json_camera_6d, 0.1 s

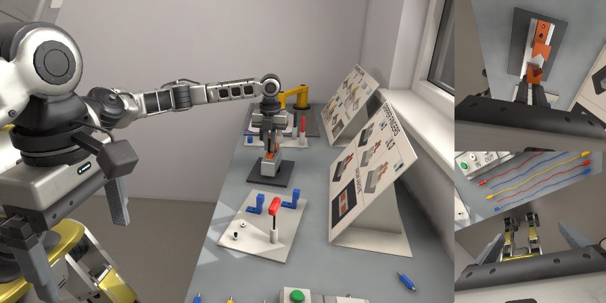R -158 110 362, 4 90 43, -30 42 -85, 110. L 141 -16 1065, 4 90 44, 94 11 -32, 9. Base. Camera 577, -4 -90 -43
{"right": {"position": [-0.158, 0.110, 0.362], "rotation": [0.953, 0.094, -0.287, -0.299, 0.425, -0.854], "gripper": 0.110}, "left": {"position": [0.141, -0.016, 1.065], "rotation": [0.333, -0.424, 0.842, 0.942, 0.110, -0.317], "gripper": 0.009}, "base": [0.000, 0.000, 0.000]}

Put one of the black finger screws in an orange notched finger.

{"right": {"position": [-0.158, 0.109, 0.362], "rotation": [0.953, 0.094, -0.288, -0.299, 0.425, -0.854], "gripper": 0.110}, "left": {"position": [0.142, -0.011, 1.068], "rotation": [0.333, -0.424, 0.842, 0.942, 0.109, -0.318], "gripper": 0.000}, "base": [0.000, 0.000, 0.000]}
